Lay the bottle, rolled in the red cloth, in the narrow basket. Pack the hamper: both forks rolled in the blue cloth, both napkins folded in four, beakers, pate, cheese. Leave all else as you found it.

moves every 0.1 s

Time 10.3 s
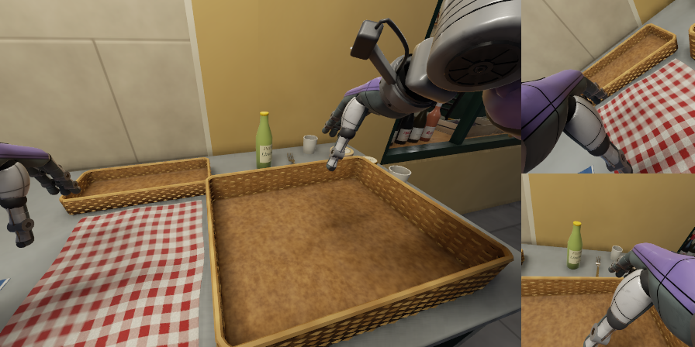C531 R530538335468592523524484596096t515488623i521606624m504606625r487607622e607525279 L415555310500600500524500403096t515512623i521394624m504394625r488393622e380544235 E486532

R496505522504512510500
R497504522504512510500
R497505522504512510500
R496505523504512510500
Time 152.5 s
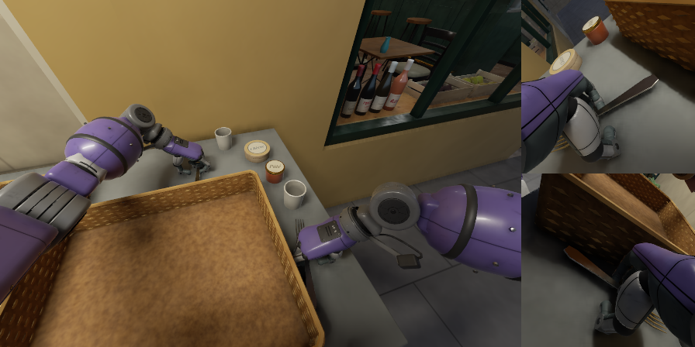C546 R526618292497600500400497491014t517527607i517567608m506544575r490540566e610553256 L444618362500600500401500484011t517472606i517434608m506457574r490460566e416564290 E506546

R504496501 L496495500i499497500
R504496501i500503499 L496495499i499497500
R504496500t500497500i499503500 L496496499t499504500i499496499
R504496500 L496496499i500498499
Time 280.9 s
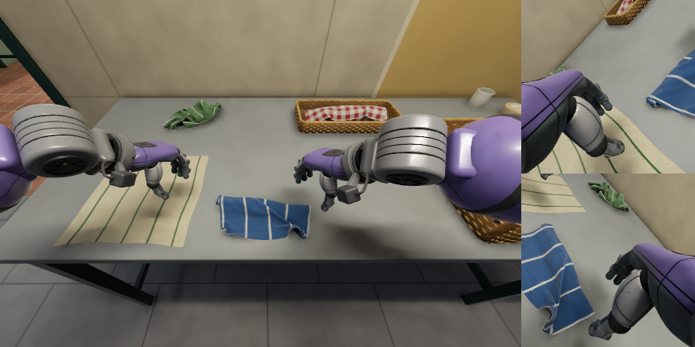C548 R526590315500600500452500588070t515504624i521589625m504589625r488590622e609540267 L449590320500600500461500408049t515485625i521421625m504421625r487420622e378540253 E500549

hold
R492504501500506500500t500504500i500496500m500497500r500498500
R483507502500512500500t500506500i500494500m500495500r500495500
R480509503500515500500
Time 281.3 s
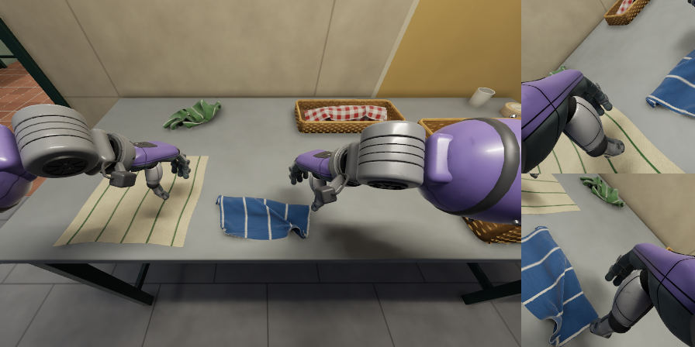C548 R522592315500600500462500593062t515508624i521585625m504586625r488587622e606543272 L449590319500600500461500408049t515485625i521421625m504421625r487420622e378540253 E500549

R480508503500515500500t500505500m500499500r500496500
R480508503500515500500t501512499i500493500m500497499
R480508503500515500500t500501500i500499500m500499500
R480508503500515499500t500497500i500501500e470510522
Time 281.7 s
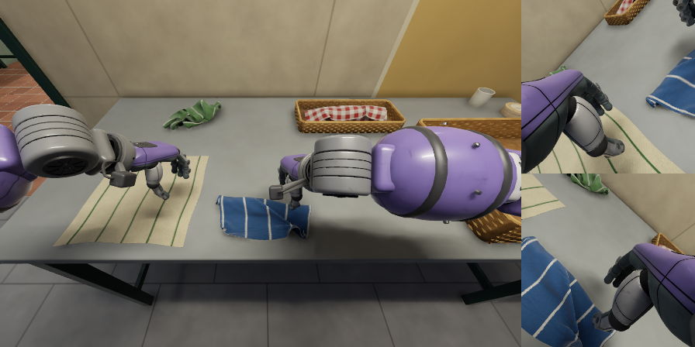C548 R513596317499600500484500599053t515514624i521581625m504583625r488584622e594548281 L449590319500600500461500408049t515485625i521421625m504421625r487420622e378540253 E500549

R480508503500514499500e469509520
R480508503500514500500e468510517
R480509503500515500500
R482509502500515500500
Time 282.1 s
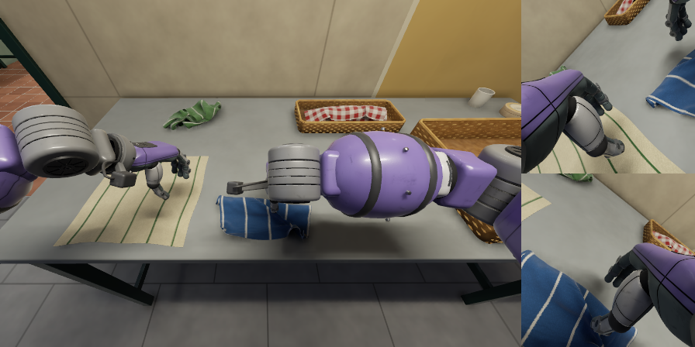C548 R505599318500600500506500600058t515511624i521583625m504584625r488584622e581553289 L449590319500600500461500408049t515485625i521421625m504421625r487420622e378540253 E500549

R483509502501513500500
R487510502501508500500
R491511501500503500500
R495511500
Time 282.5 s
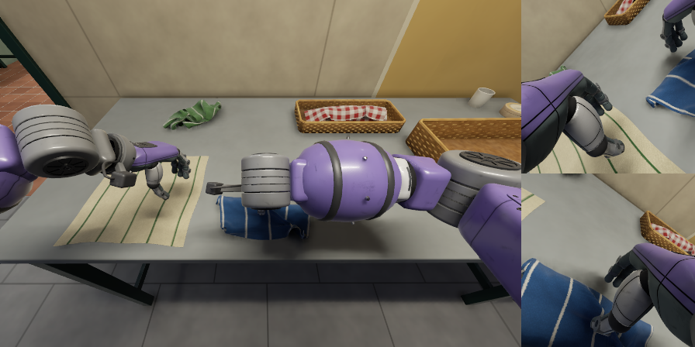C548 R499604319500600500516500599058t515511624i521583625m504584625r488584622e572557291 L449590319500600500461500408049t515485625i521421625m504421625r487420622e378540253 E500549

R496512500
R496511500
R496510500
R498509500
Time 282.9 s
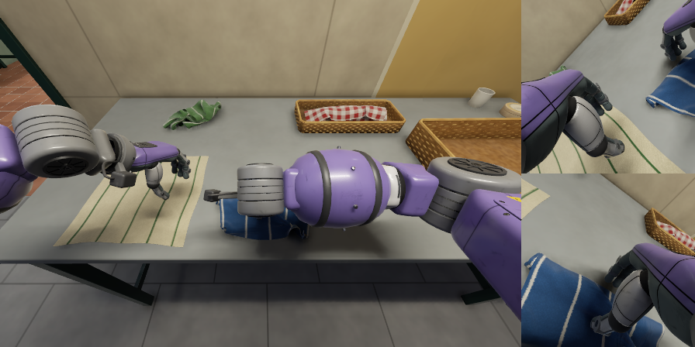C548 R498608319500600500516500599058t515510624i521583625m504584625r488584622e570560291 L449590319500600500461500408049t515485625i521421625m504421625r487420622e378540253 E500549

R499508500e499500500
R500507500
R500505500
R500506500
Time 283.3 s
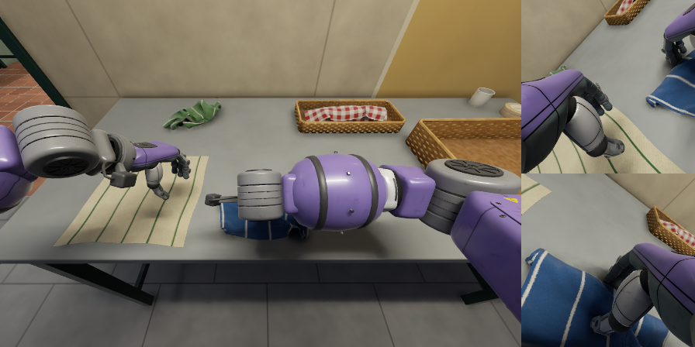C548 R498611319500600500516500599058t515510624i521583625m504584625r488584622e570561291 L449590320500600500461500408049t515485625i521421625m504421625r487420622e378540253 E500549

R500505500
R500503500
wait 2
Rt500506500i500494500m500494500r500494500
Rt500512500i500488500m500489500r500489500
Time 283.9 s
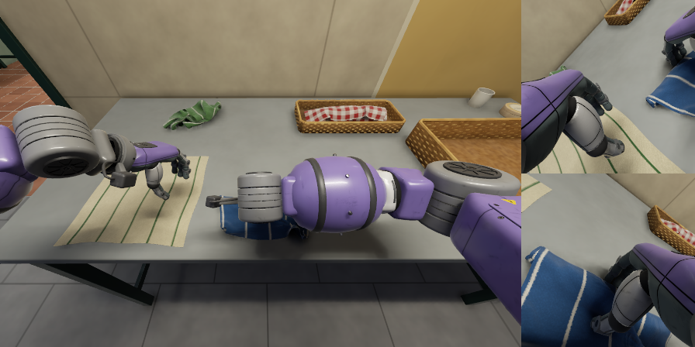C548 R498612319500600500516500599056t515511624i521581625m504583625r488582622e570561290 L449590320500600500461500408049t515485625i521421625m504421625r487420622e378540253 E500549

Rt500512500i500488500m500488500r500488500
Rt500502500i500499500m500499500r500495500
Rt501510498i500496499m500498499r500495500
Rt501520496i500490498m500495499r500496500
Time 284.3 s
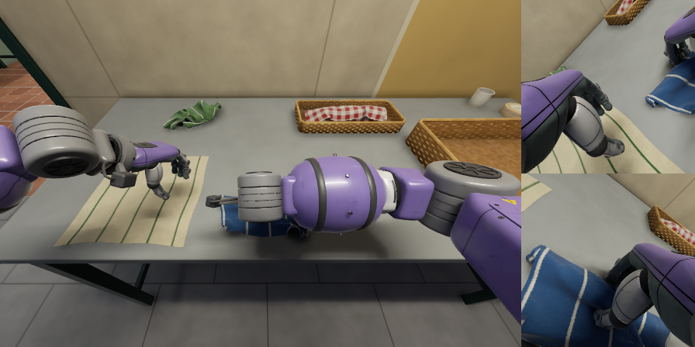C548 R498612319500600500516500599039t515520624i521573625m504574625r488572622e570561290 L449590320500600500461500408049t515485625i521421625m504421625r487420622e378540253 E500549

Rt502525493i500486497m501492498
Rt502519494i500488497m501492498r500496500
Rt501512496i500491498m500493499r500495500
R500499500
